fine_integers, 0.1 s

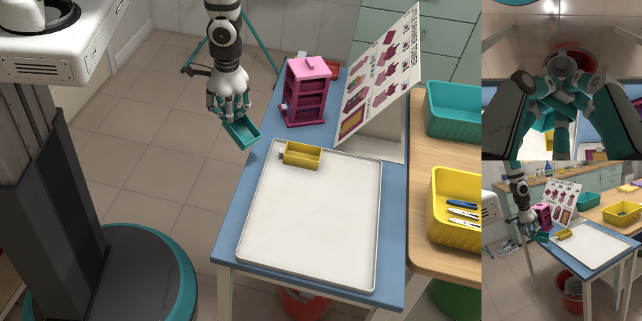R 403 152 110, 5 4 -100, 91 41 6, 17, tips 0 -17 147, 16 -5 147, 11 14 147, -10 12 146, -15 -4 146. Base. Camera 464 -726 830, -2 70 -71, 100 6 3
40315,15178,10997,16872,26248,948,1736,0,-1655,14696,1584,-495,14652,1063,1438,14710,-954,1235,14616,-1537,-446,14596,0,0,0

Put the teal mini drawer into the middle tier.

40678,16345,11312,15822,26455,1211,266,0,-687,14232,396,-108,13964,281,330,14047,-155,825,14209,-574,-464,14121,-2,-9,0
